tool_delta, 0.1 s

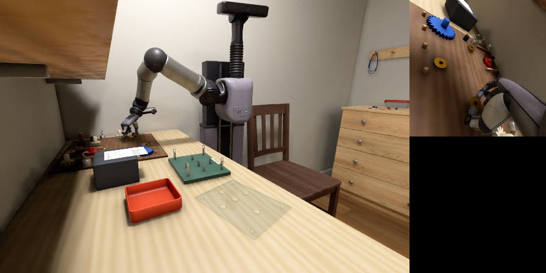R -363 236 899, 0 100 0, -53 0 -85, 11, tips 14 22 91, 15 56 92, 5 37 55, -8 35 49. Base. Camera 1043, 0 25 97, 100 0 0

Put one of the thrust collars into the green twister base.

R564514492500500478489t500502499i500497498m500500500r500500501
